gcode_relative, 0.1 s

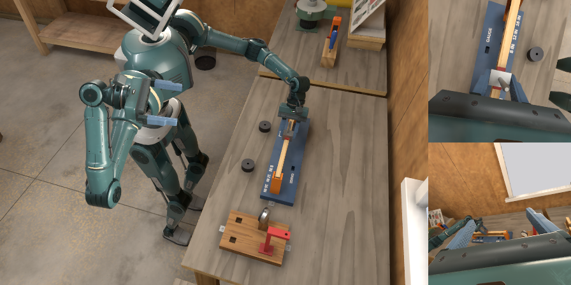R 265 -331 551, 94 29 -19, 27 -96 -11, 110. L 549 37 142, -1 -41 -91, -100 -2 2, 40. Base. Camera 592 -898 1128, -24 61 -75, 94 33 -4

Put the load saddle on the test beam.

T2 G91 G1 X0.0 Y0.0 Z-3.1 A0.0 B0.0 C0.0 S29.9
